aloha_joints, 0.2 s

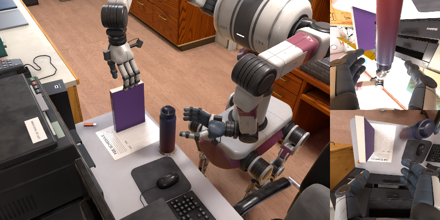R joints 138 27 51 83 125 73 129, 639 -186 310, -1 3 -100, -2 100 3, 74, tips 0 -47 145, 23 45 146, 0 46 147, -23 45 147. L joints 109 -3 7 118 -49 101 -112, 502 11 150, 62 -78 -1, 78 62 0, 94, tips 0 57 145, 23 -55 147, 0 -55 147, -23 -55 146. Torso joints 137. Camera 1153 613 929, -52 -58 -63, -75 66 1
[1.900, -0.047, 0.114, 2.062, -0.856, 1.760, -1.961, 0.75, 0.000, 0.057, 0.145, 0.023, -0.055, 0.147, 0.000, -0.055, 0.147, -0.023, -0.055, 0.146, 2.407, 0.470, 0.884, 1.444, 2.183, 1.281, 2.253, 0.59, 0.000, -0.047, 0.145, 0.023, 0.045, 0.146, 0.000, 0.046, 0.147, -0.023, 0.045, 0.147, 0.137]

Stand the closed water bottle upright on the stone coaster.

done
